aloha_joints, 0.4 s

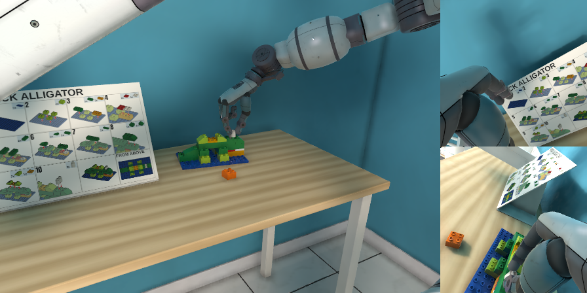R joints 77 40 -94 74 117 -44 -60, 719 -145 843, -5 6 -100, 26 97 4, 1, tips 22 43 152, 24 72 154, 9 55 79. L joints 33 53 -3 112 50 -89 20, 637 451 1132, 0 0 -100, -100 0 0, 119, tips 21 14 152, 30 -130 154, 6 -130 154. Torso joints 560. Base. Camera -151 461 1199, 78 -50 -37, -53 -85 1
[0.577, 0.931, -0.056, 1.960, 0.877, -1.547, 0.343, 1.00, 0.021, 0.014, 0.152, 0.030, -0.130, 0.154, 0.006, -0.130, 0.154, 1.347, 0.698, -1.639, 1.290, 2.040, -0.773, -1.039, 0.01, 0.022, 0.043, 0.152, 0.024, 0.072, 0.154, 0.009, 0.055, 0.079, 0.560, 0.000, 0.000, 0.000]

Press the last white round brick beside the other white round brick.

[0.575, 0.931, -0.056, 1.961, 0.877, -1.547, 0.343, 1.00, 0.021, 0.014, 0.152, 0.030, -0.130, 0.154, 0.006, -0.130, 0.154, 1.354, 0.717, -1.660, 1.328, 2.032, -0.717, -1.045, 0.00, 0.025, 0.061, 0.146, 0.027, 0.053, 0.148, 0.009, 0.055, 0.079, 0.561, 0.000, 0.000, 0.000]
